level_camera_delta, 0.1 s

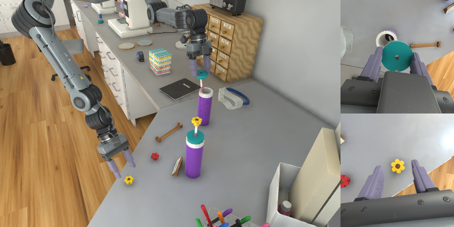R -168 668 546, 36 87 -34, -69 0 -73, 54. L 127 456 886, 13 97 -22, -87 1 -50, 55. Base. Camera 1567, 0 61 80, 100 1 0

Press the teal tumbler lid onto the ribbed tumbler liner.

R500500500 L502507501500500500490 B500500500
